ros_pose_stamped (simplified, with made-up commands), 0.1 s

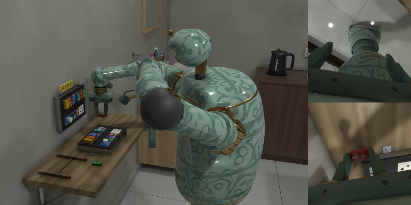R 443 -523 932, 1 -1 -100, -93 38 -1, 37. L 279 122 1112, 0 0 -100, 0 -100 0, 110. Base. Camera 409 1041 1567, -14 -93 -35, -99 15 2
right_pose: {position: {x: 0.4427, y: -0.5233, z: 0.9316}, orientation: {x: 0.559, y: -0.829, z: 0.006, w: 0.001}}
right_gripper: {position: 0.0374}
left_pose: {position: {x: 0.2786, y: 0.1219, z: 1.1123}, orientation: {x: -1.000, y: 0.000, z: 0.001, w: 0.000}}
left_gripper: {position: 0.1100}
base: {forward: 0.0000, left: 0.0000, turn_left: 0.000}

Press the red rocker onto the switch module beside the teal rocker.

right_pose: {position: {x: 0.4485, y: -0.4590, z: 0.9311}, orientation: {x: 0.551, y: -0.834, z: -0.001, w: 0.000}}
right_gripper: {position: 0.0264}
left_pose: {position: {x: 0.2785, y: 0.1218, z: 1.1124}, orientation: {x: -1.000, y: 0.000, z: 0.000, w: 0.000}}
